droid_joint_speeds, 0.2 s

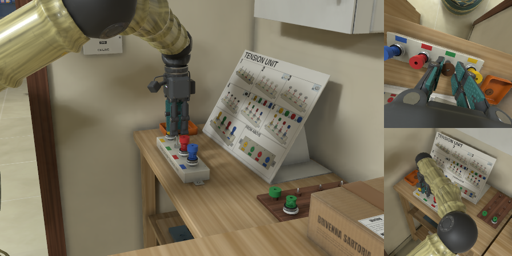R joints 120 0 72 95 -60 -72 62, 604 267 52, 0 0 -100, -37 93 0, 27. Torso joints 491. Camera 701 -866 443, -5 94 -33, 100 5 0

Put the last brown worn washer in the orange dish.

[0.07, -0.09, 0.11, -0.16, 0.11, -0.14, -0.03, 0.78, 0.004]
